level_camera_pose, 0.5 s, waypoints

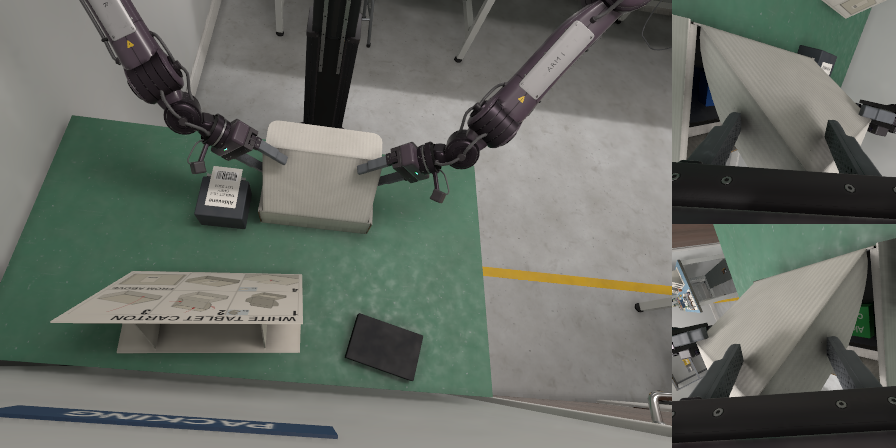R -71 729 433, 78 61 -12, -58 79 22, 82. L 164 729 414, -79 61 0, -61 -79 -13, 82. Base. Camera 931, 10 93 37, 99 -11 0
R482682358578561488442579522082 L541682353421561500439421487082 B500500500

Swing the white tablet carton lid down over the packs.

R485694369570572499428570498082 L540694364431572509429431513082
